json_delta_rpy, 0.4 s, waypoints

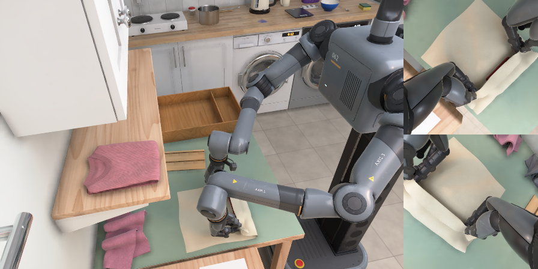R 516 42 851, -55 -5 -84, 83 7 -55, 0, tips 16 38 125, 24 50 125, 6 49 125, -14 43 56. L 522 211 857, -77 -2 -64, -63 19 75, 0, tips 17 -38 123, 24 -51 125, 6 -49 125, -14 -42 56. Base. Camera 681 720 1699, -9 -76 -64, -99 16 -5

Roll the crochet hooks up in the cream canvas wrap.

{"right": {"position": {"x": 4.7, "y": 0.1, "z": 0.1}, "rotation": {"roll": -0.2, "pitch": 0.2, "yaw": 0.0}, "thumb": {"thumb_x": 4.5, "thumb_y": 30.4, "thumb_z": -12.8}, "index": {"index_x": -0.9, "index_y": -15.9, "index_z": -6.6}, "middle": {"middle_x": 0.0, "middle_y": -12.9, "middle_z": -7.7}, "ring": {"ring_x": 0.1, "ring_y": -0.3, "ring_z": 0.2}}, "left": {"position": {"x": 3.8, "y": 0.4, "z": -0.9}, "rotation": {"roll": -0.2, "pitch": -2.4, "yaw": 0.0}, "grip": 0.01, "thumb": {"thumb_x": 3.7, "thumb_y": -25.9, "thumb_z": -11.5}, "index": {"index_x": -1.0, "index_y": 16.2, "index_z": -7.1}, "middle": {"middle_x": 0.0, "middle_y": 12.0, "middle_z": -7.1}, "ring": {"ring_x": 0.3, "ring_y": 1.2, "ring_z": 1.6}}}
